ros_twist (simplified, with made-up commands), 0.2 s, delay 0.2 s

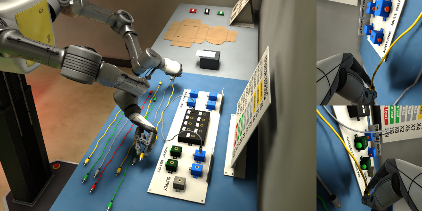R 629 -226 67, 0 -73 -69, 100 0 0, 1, tips 16 38 135, 17 63 136, 7 48 72, -11 46 64. L 629 389 67, 0 73 -68, -100 0 0, 1, tips 16 -38 134, 17 -62 136, 7 -48 72, -11 -45 64. Base. Camera 908 -1108 926, -20 80 -57, 97 24 1

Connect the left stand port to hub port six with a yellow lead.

right_twist: {linear: {x: 0.013, y: 0.038, z: 0.185}, angular: {x: 0.51, y: -0.10, z: -0.11}}
right_gripper: {position: 0.000}
right_thumb: {thumb_x: 0.000, thumb_y: 0.000, thumb_z: 0.000}
right_index: {index_x: 0.001, index_y: -0.005, index_z: -0.001}
right_middle: {middle_x: 0.000, middle_y: 0.000, middle_z: 0.000}
right_ring: {ring_x: 0.000, ring_y: 0.000, ring_z: 0.000}
left_twist: {linear: {x: 0.023, y: -0.009, z: 0.187}, angular: {x: -0.51, y: -0.18, z: 0.22}}
left_gripper: {position: 0.000}
left_thumb: {thumb_x: 0.000, thumb_y: 0.000, thumb_z: 0.000}
left_index: {index_x: 0.000, index_y: 0.000, index_z: 0.000}
left_middle: {middle_x: 0.000, middle_y: 0.000, middle_z: 0.000}
left_ring: {ring_x: 0.000, ring_y: 0.000, ring_z: 0.000}
cmd_vel: {linear: {x: 0.000, y: 0.000}, angular: {z: 0.00}}
